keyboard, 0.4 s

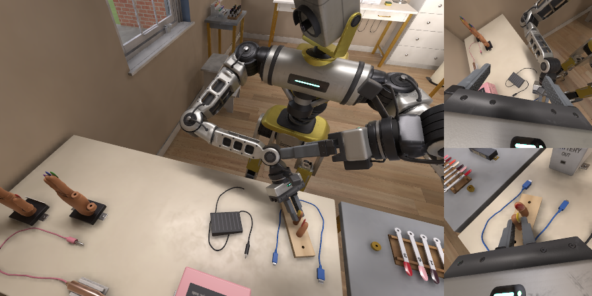R 242 610 268, 40 64 -65, -84 -2 -54, 15. L 167 310 277, -68 62 39, 71 44 55, 110. Base. Camera 1471, 1 74 67, 100 -1 0

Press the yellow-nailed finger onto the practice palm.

R> r23 x15
